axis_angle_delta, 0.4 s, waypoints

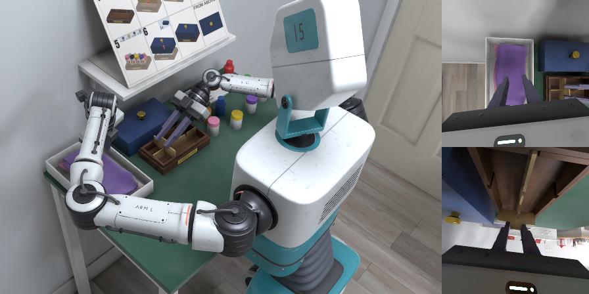R 545 -53 80, 3 85 -53, -100 4 1, 30. L 602 150 141, 30 -12 -95, 10 -98 15, 37. Base. Camera -263 754 1194, 41 -58 -70, -76 -64 8

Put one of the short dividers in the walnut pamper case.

right position: 0.0 0.0 -1.0; gripper: 0.0
left position: 0.0 0.0 0.0
base: 0.0 0.0 0.0
